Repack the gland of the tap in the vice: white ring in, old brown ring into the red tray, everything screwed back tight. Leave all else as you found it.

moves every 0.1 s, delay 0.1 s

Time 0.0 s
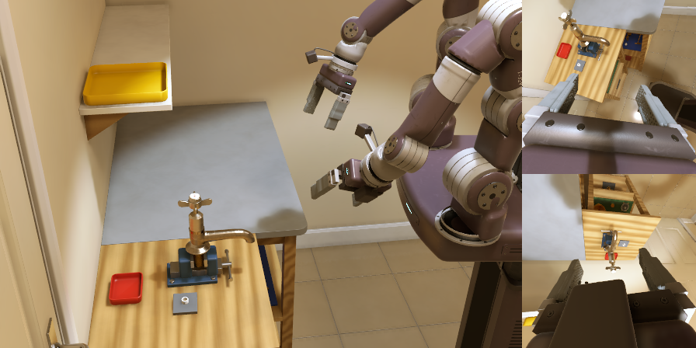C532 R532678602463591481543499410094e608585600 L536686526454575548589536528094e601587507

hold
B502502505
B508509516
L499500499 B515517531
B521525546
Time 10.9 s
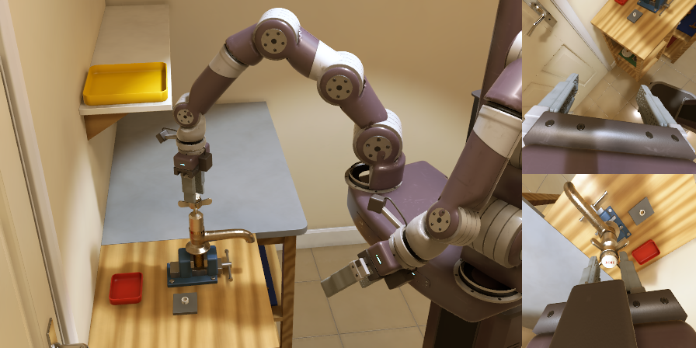C532 R455715571500600500456500410034e505609562 L533686457438575524569536563094e601587467

R502500499500552500500
R501499500500553500500
R501499500500554500500
R502499500500554500500
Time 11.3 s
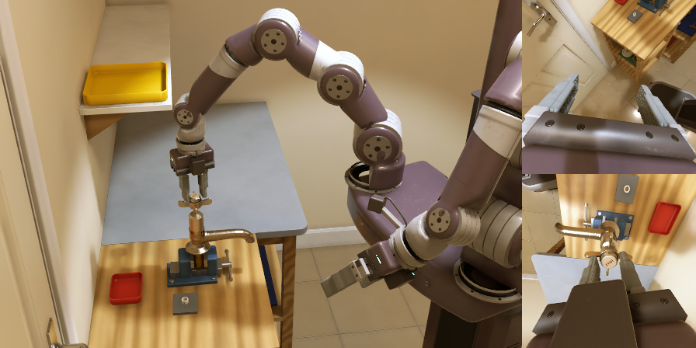C532 R456715571500600500406500467034e505610562 L533686457438575524569536563094e601587467

R502499500500554500500
R501499499500554500500
R501499499500555500500
R501499500500554500500e497498500 Le500501500
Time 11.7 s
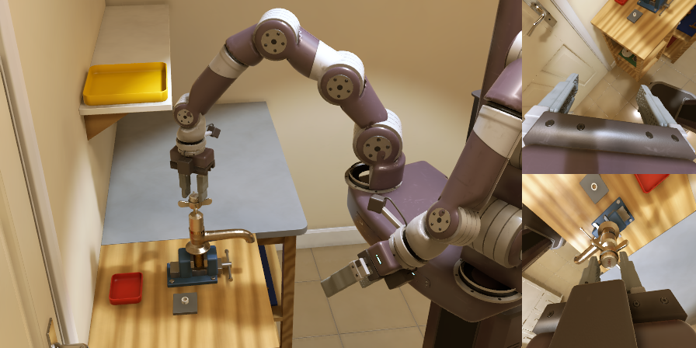C532 R456715571500600500412500547034e505610562 L533686457438575524569536563094e601587467

R501499500500554500500
R501500500500554500500
R501500500500554500500
R501499499500554500500
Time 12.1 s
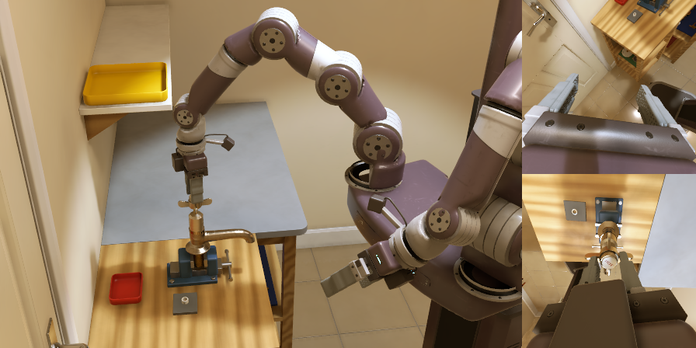C532 R456716571500600500475500597034e505609562 L533686457438575524569536563094e601588467

R501499499500554500500
R501499500500554500500
R501499500500554500500
R501499500500554500500
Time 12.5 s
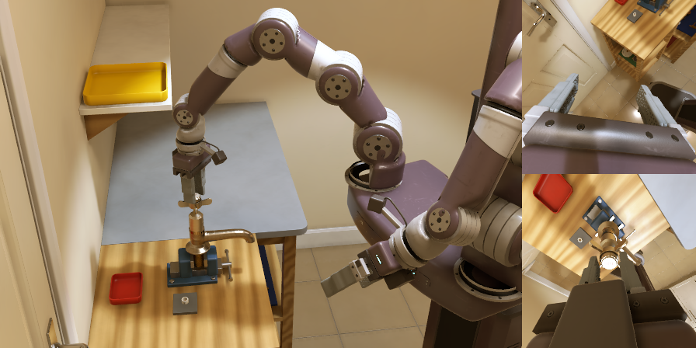C532 R456716571500600500554500584034e505609562 L533686457438575524569536563094e601588467

R502499499500554500500
R502499499500554500500
R501499500500553500500
R501499500500553501500
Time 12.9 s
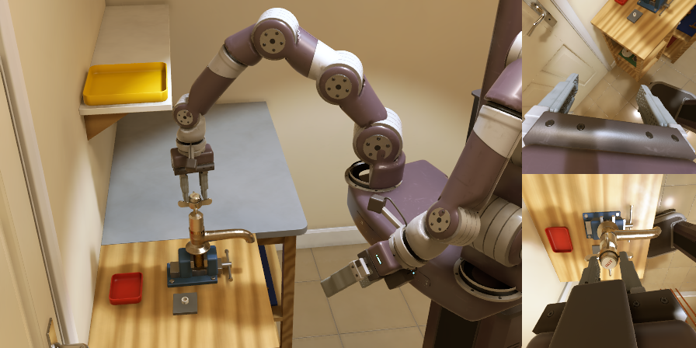C532 R456716570500600499599500517034e505609562 L533686457438575524569536563094e601588467

R501499500500554501500
R501499500500550500500
R501499500500532500500
hold
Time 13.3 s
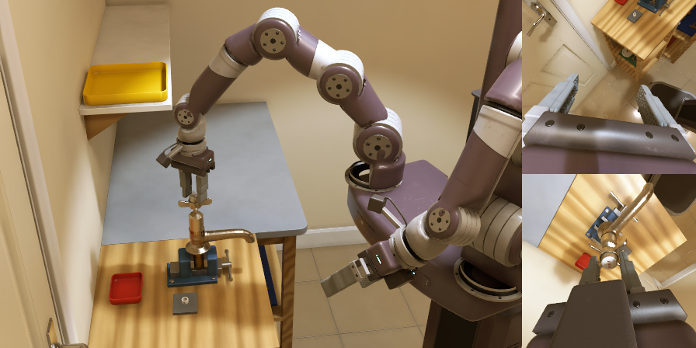C532 R456716571500600499583500445034e505609562 L533686457438575524569536563094e601588467

hold
hold
R501499499500500500466
hold
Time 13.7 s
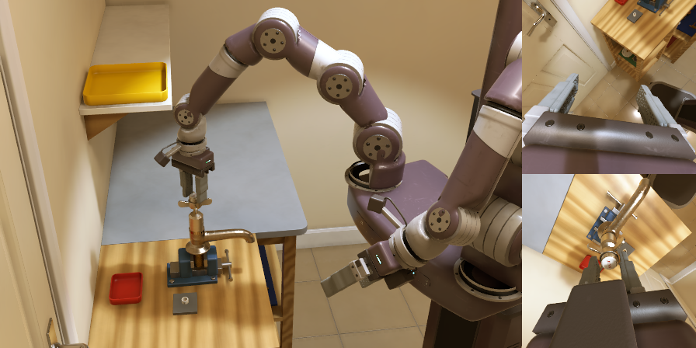C532 R456716571500600499581500442032e505609562 L533686457438575524569536563094e601588467

hold
hold
hold
hold
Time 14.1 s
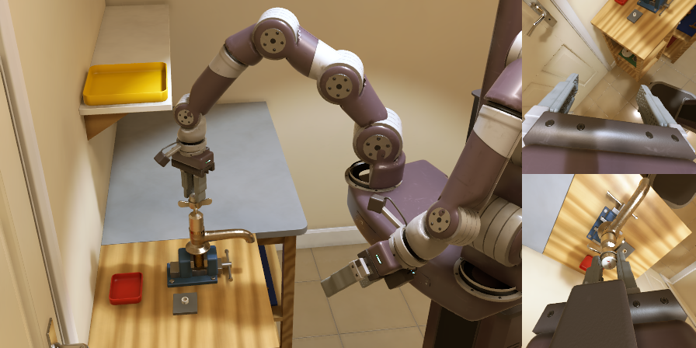C532 R456716571500600499581500441026e505609562 L533686457438575524569536563094e601588467

hold
hold
hold
hold
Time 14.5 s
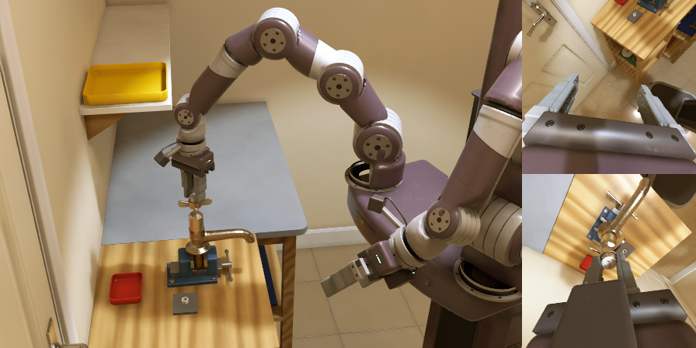C532 R456716571500600499581500441026e505609562 L533686457438575524569536563094e601588467

R501499499500477500500
R501499499500454500500
R501498499500447500500
R502498499500446500500
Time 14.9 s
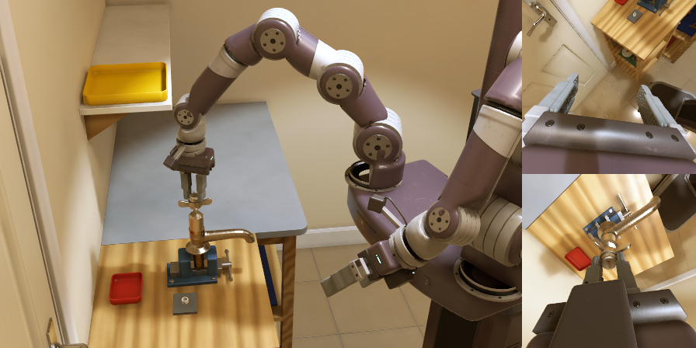C532 R456716571500600499598500482026e505609562 L533686457438575524569536563094e601588467

R502498499500446500500
R502498499500446500500
R502498499500446500500
R502498499500446500500
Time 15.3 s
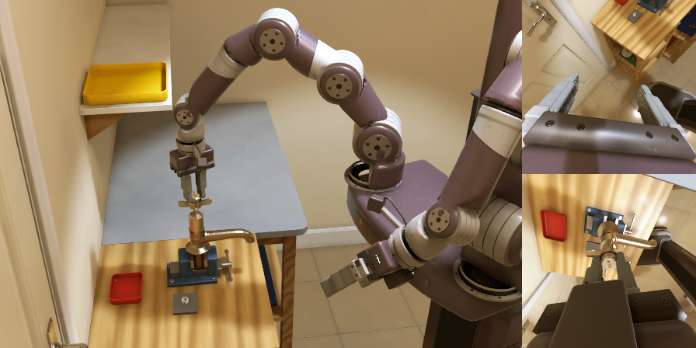C532 R456716571500600500580500560026e505610562 L533686457438575524569536563094e601588467

R502498499500447500500
R502498499500446500500
R502497499500446500500
R502497499500446500500
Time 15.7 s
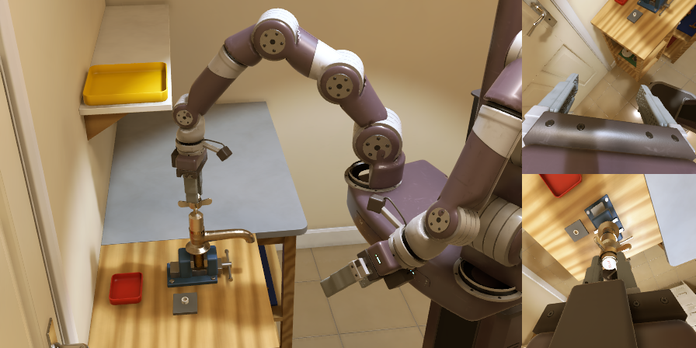C532 R456716571500600500510500599026e505610562 L533686457438575524569536563094e601588467

R502497499500446500500
R502497499500447500500
R502497499500447500500
R502497499500446500500
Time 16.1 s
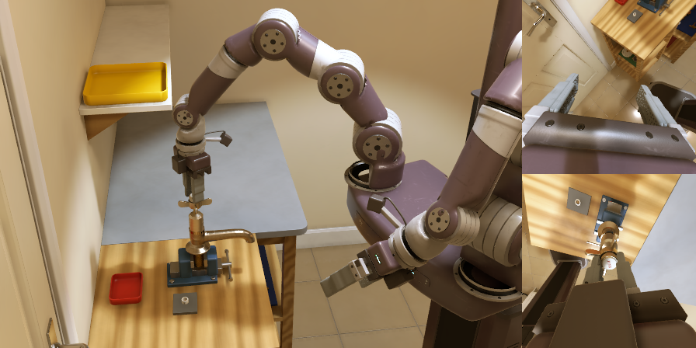C532 R456716570500600500434500575026e505610562 L533686457438575524569536563094e601588467

R502497500500446500500
R502496500500447500500
R502496500500446499500
R502496500500446499500
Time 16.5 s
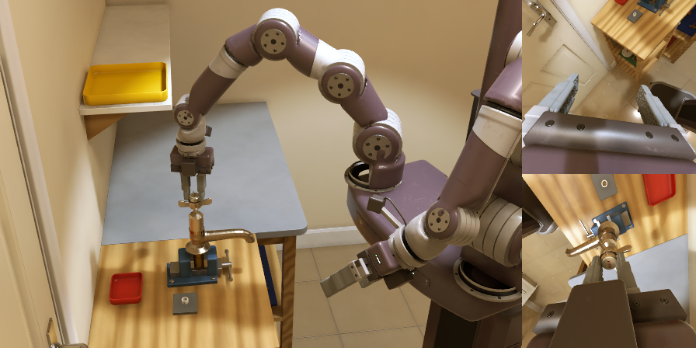C532 R456716570500600500400500502026e505609562 L533687457438575524569536563094e601588467

R502496500500447500500
R502496500500447500500
R501496500500446500500
R501496499500450500500
